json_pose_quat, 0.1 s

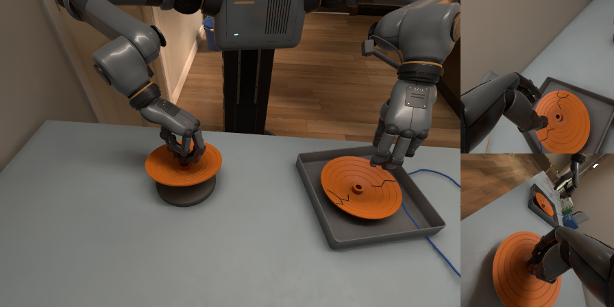R 557 -236 77, 19 -4 -98, 31 95 3, 19, tips 18 29 123, 25 64 125, 6 66 125, -13 40 59. L 639 152 138, 1 0 -100, -93 37 -1, 40, tips 17 -18 124, 26 -75 124, 6 -75 124, -13 -41 67. Base. Camera 976 -170 517, -68 6 -73, 9 100 0
{"right": {"position": [0.557, -0.236, 0.077], "rotation": [0.099, 0.160, 0.982, -0.002], "gripper": 0.019, "thumb": [0.018, 0.029, 0.123], "index": [0.025, 0.064, 0.125], "middle": [0.006, 0.066, 0.125], "ring": [-0.013, 0.040, 0.059]}, "left": {"position": [0.639, 0.152, 0.138], "rotation": [0.004, -0.561, 0.828, -0.002], "gripper": 0.040, "thumb": [0.017, -0.018, 0.124], "index": [0.026, -0.075, 0.124], "middle": [0.006, -0.075, 0.124], "ring": [-0.013, -0.041, 0.067]}, "base": [0.000, 0.000, 0.000]}

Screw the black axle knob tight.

{"right": {"position": [0.560, -0.240, 0.072], "rotation": [0.100, 0.323, 0.941, 0.019], "gripper": 0.005, "thumb": [0.023, 0.069, 0.102], "index": [0.023, 0.042, 0.115], "middle": [0.006, 0.043, 0.113], "ring": [-0.013, 0.041, 0.057]}, "left": {"position": [0.641, 0.151, 0.137], "rotation": [0.004, -0.561, 0.828, -0.001], "thumb": [0.017, -0.019, 0.124], "ring": [-0.013, -0.041, 0.066]}}
